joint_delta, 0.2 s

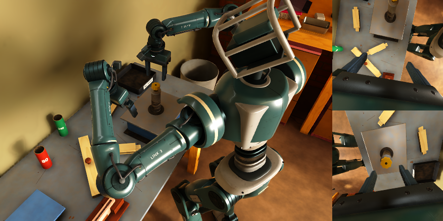R joints 122 -13 -99 68 -56 88 139, 386 150 303, 1 0 -100, 88 48 1, 63. L joints 92 102 -53 121 -54 107 -36, 260 382 342, 14 -31 -94, -92 -40 0, 110. Torso joints 383. Base. Camera -364 644 991, 57 -42 -71, -58 -82 2

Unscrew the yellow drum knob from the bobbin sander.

R501493482513508476596500
